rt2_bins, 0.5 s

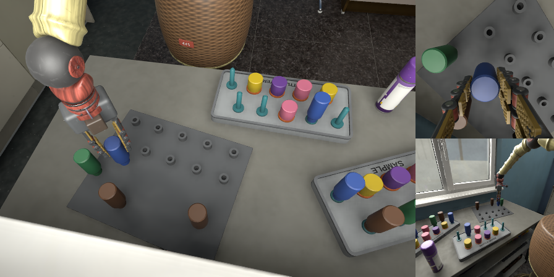R 725 46 132, 1 0 -100, -80 60 -1, 42. Base. Camera 932 406 711, -46 -22 -86, -37 93 -4

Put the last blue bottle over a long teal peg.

0 50 167 154 128 128 122 176 128 128 128
